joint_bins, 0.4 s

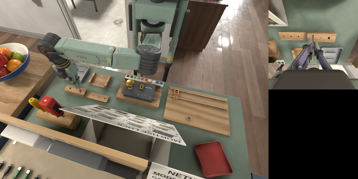R joints -13 113 82 96 67 95 95, 618 -312 104, 0 0 -100, 0 -100 0, 3. Torso joints 605. Base. Camera 931 109 687, -51 -17 -84, -28 96 -2

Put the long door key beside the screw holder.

127 122 133 134 134 121 126 0 128 128 128 128
